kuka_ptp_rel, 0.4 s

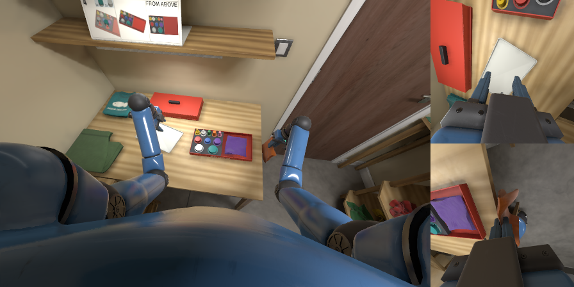R joints 13 22 83 18 -109 -8, 554 -258 63, 0 30 -95, 0 -95 -30, 6. L joints 21 19 109 6 -114 -108, 535 366 171, 26 0 -97, -97 0 -26, 49. Torso joints 687. Base. Camera 97 9 796, 50 7 -86, 14 -99 0

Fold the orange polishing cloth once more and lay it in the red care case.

R: PTP_REL {A1 -5.18, A2 -1.40, A3 0.94, A4 -5.19, A5 2.13, A6 3.46}
R: GRIP(0.0)
